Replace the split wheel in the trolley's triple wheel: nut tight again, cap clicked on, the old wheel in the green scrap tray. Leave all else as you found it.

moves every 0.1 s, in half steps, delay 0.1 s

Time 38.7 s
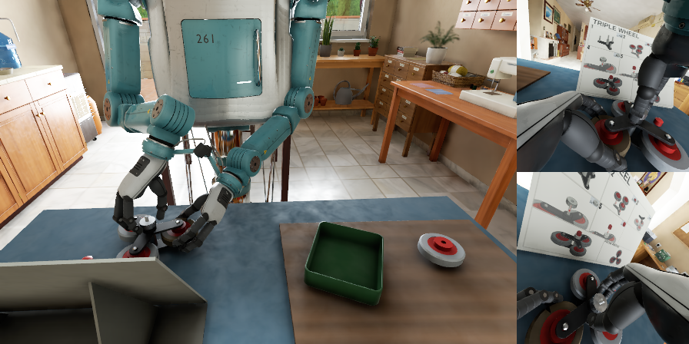C528 R443590366500600500433500426034t515522624i524571625m507572625e410552437 L458601370420557479475500597073t515501625i524414626m507412625e529554461

R500500500500496500500i500496500m500496500
Rt500503500i500495500m500496500
R502500502500498500500t500503500i500501500m500498500
R502500502500494500500i500501500m500501500
R500500502500474500500t500501500i500497499m500498499
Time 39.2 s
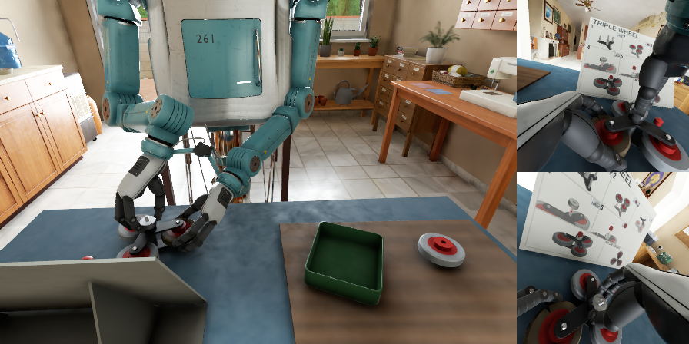C528 R443590366500600500435500424026t515526624i524567626m507567625e409552437 L458602370420557479475500597073t515501625i524414626m507412625e529554461

R500500500500452500500t500505499i499493499m500495498
R498502500500428500500t500506499
R498500500500408500500t500509498m500495499e392468495
R498500502500400498500t500510497i500495499
R498500500502398498500t500512497i500494499m499495499
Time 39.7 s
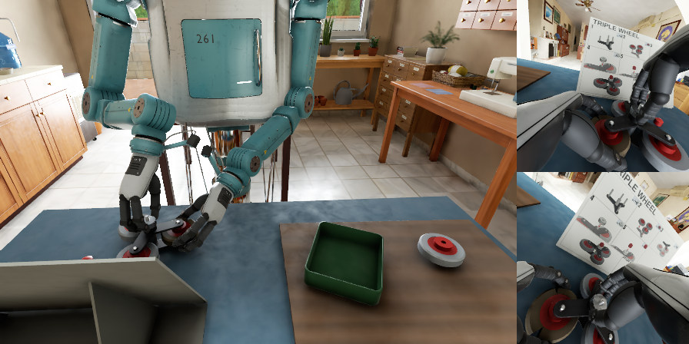C528 R443590366499600500480500402024t516527624i523566625m507566625e393549438 L458601370420557479475500597073t515501625i524414626m507412625e529554461

R498500500502398498500t500512497i499493498m499494498
R498500500500398498500t500513497m500493498
R498500500500400498500t500514496i499491497m500492497
R498500498502406500500i499491498 Lt502473501
R498500498502410500500
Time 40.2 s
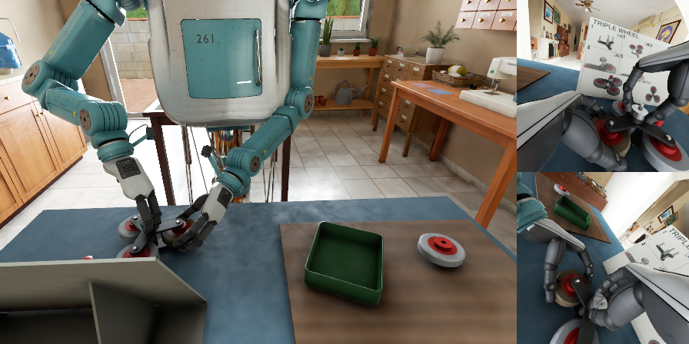C528 R443590366500600500568500426022t516528624i524565625m506566625e371532428 L458601370420557479475500597073t515501625i524414626m507412625e529554461

R498500496500410498500e503456440
R498500496500408498500
R498498496500404500500
R500498496500398500500
R502500496502396500500
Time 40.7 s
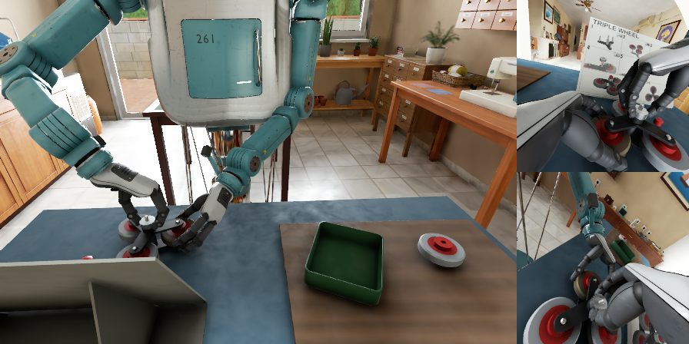C528 R443590366499600500600501502022t516528624i524565626m506566625e373523413 L458602370420557479475500597073t515501626i524414626m507412625e529554461

R502498498502396500500
R502498498500396500500
R502498498500408500500
R502498498500426502500e570480461
R502498500500450502500
